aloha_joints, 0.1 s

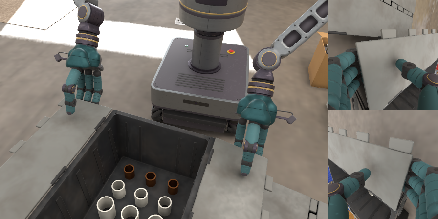R joints 67 86 48 93 28 -34 68, 779 -414 499, 61 0 -79, -79 0 -61, 70, tips 0 -51 232, 37 49 235, 0 48 235, -37 48 235. L joints 46 93 40 82 20 -37 82, 868 228 464, 65 -2 -76, 75 -12 65, 70, tips 0 50 232, 37 -48 235, 0 -48 235, -37 -48 235. Torso joints 24. Camera 1496 85 1213, -73 -16 -66, -23 97 2
[0.800, 1.630, 0.704, 1.438, 0.350, -0.653, 1.436, 0.35, 0.000, 0.050, 0.232, 0.037, -0.048, 0.235, 0.000, -0.048, 0.235, -0.037, -0.048, 0.235, 1.177, 1.508, 0.843, 1.631, 0.492, -0.595, 1.181, 0.35, 0.000, -0.051, 0.232, 0.037, 0.049, 0.235, 0.000, 0.048, 0.235, -0.037, 0.048, 0.235, 0.024]

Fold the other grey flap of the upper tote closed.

[0.800, 1.631, 0.704, 1.438, 0.349, -0.653, 1.436, 0.35, 0.000, 0.051, 0.232, 0.037, -0.049, 0.235, 0.000, -0.048, 0.235, -0.037, -0.049, 0.235, 1.115, 1.437, 0.824, 1.691, 0.543, -0.707, 1.162, 0.35, 0.000, -0.050, 0.232, 0.037, 0.048, 0.235, 0.000, 0.048, 0.235, -0.037, 0.048, 0.235, 0.024]
